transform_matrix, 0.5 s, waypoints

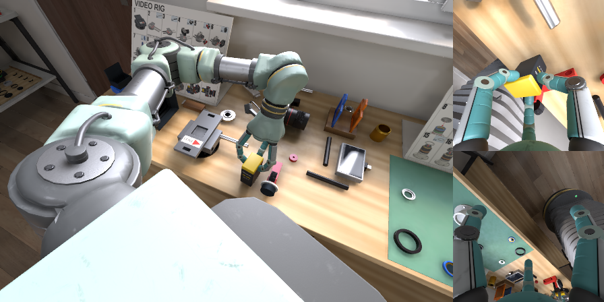R 356 -402 188, -1 1 -100, -64 76 1, 142, tips 0 -82 147, 71 41 147, -71 41 147. L 361 219 75, -34 -6 -94, 93 16 -34, 35, tips 0 24 144, 23 -12 145, -24 -12 145. Base. Head 44 54. Camera 78 51 561, 42 41 -81, 70 -72 0
right matrix: -0.765 -0.644 -0.007 0.356 -0.644 0.765 0.005 -0.402 0.002 0.009 -1.000 0.188; gripper: 0.142; thumb: 0.000 -0.082 0.147; index: 0.071 0.041 0.147; middle: -0.071 0.041 0.147
left matrix: -0.172 0.926 -0.336 0.361 0.985 0.161 -0.060 0.219 -0.001 -0.342 -0.940 0.075; gripper: 0.035; thumb: 0.000 0.024 0.144; index: 0.023 -0.012 0.145; middle: -0.024 -0.012 0.145
base: 0.000 0.000 0.000
head: 0.772 0.938

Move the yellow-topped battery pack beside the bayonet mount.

right matrix: -0.765 -0.644 -0.007 0.356 -0.644 0.765 0.006 -0.402 0.002 0.009 -1.000 0.188
left matrix: -0.172 0.926 -0.337 0.361 0.985 0.161 -0.060 0.218 -0.001 -0.343 -0.939 0.122; gripper: 0.020; thumb: 0.000 -0.006 0.125; index: -0.018 0.010 0.111; middle: 0.018 0.009 0.111
